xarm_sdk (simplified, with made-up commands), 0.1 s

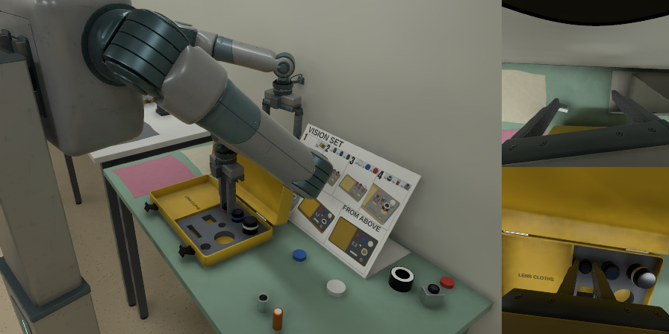R 431 -11 41, 0 0 -100, -18 -98 0, 30. L 723 29 176, 0 0 -100, 0 -100 0, 128. Base. Camera -258 -808 743, 62 63 -47, 71 -70 1
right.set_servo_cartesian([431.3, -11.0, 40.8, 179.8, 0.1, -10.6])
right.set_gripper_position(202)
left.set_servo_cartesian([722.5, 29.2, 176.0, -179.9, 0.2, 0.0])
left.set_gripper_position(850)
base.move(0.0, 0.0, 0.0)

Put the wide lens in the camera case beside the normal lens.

right.set_servo_cartesian([431.2, -10.2, 41.0, 179.8, 0.0, -10.6])
right.set_gripper_position(268)
left.set_servo_cartesian([722.4, 29.3, 176.3, -179.9, 0.1, 0.0])
